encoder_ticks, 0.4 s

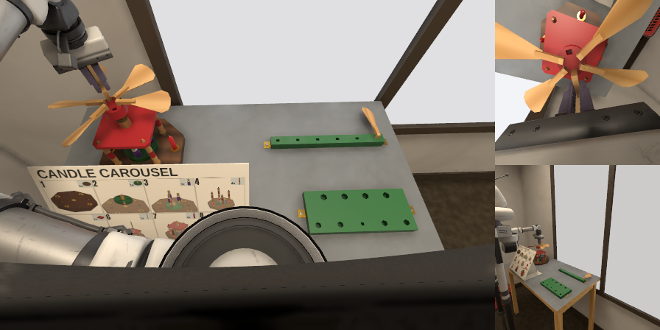R joints -80 100 84 87 83 95 142, 703 337 254, 4 5 -100, -50 87 2, 9. Torso joints 662. Base. Head -2 60. Camera 237 -2 656, 50 -2 -87, -3 -100 0
1138,3188,3002,3036,2992,3125,3668,9,662,0,0,2048,2026,2731

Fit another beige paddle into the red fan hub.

1135,3177,3012,3045,3003,3113,3665,0,662,0,0,2048,2026,2730
